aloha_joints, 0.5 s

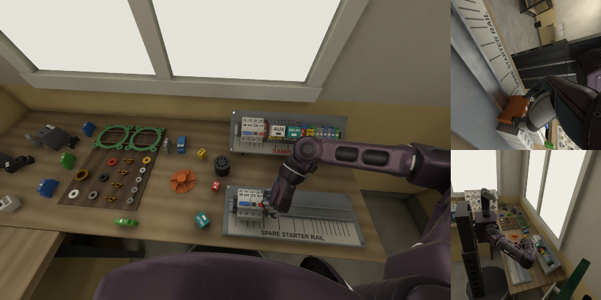R joints 80 56 -106 125 120 -68 -135, 262 -101 57, -1 50 -86, -100 -1 0, 26, tips 12 12 104, 12 63 105, 5 38 53, -9 35 47, -18 35 43. Torso joints 591. Base. Camera 121 4 540, 56 5 -83, 8 -100 0
[1.398, 0.986, -1.856, 2.187, 2.089, -1.179, -2.365, 0.32, 0.012, 0.012, 0.104, 0.012, 0.063, 0.105, 0.005, 0.038, 0.053, -0.009, 0.035, 0.047, -0.018, 0.035, 0.043, 0.591, 0.000, 0.000, 0.000]

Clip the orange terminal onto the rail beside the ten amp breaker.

[1.372, 0.968, -1.862, 2.164, 2.071, -1.165, -2.376, 0.14, 0.013, 0.026, 0.102, 0.014, 0.049, 0.102, 0.005, 0.037, 0.053, -0.008, 0.035, 0.047, -0.018, 0.035, 0.043, 0.591, 0.000, 0.000, 0.000]
